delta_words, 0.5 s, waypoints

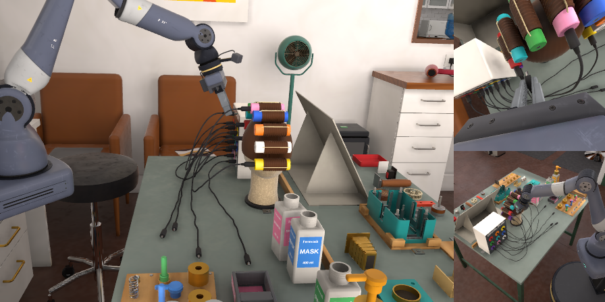R 14 287 1214, 39 92 -1, -5 1 -100, 12. Base. Camera 545, 1 32 95, 100 -4 0

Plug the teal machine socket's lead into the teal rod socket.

R right 20 near 2 ccw 8 close 12 B500500500
